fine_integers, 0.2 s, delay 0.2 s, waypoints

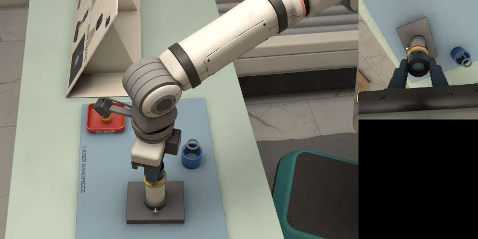R 555 509 162, 0 0 -100, 7 -100 0, 35. Camera 403 920 880, 16 -59 -79, -96 -29 3
55535,50889,16218,31390,1031,5,3458

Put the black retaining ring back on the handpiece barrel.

55550,50899,15991,28916,-12263,-4,0
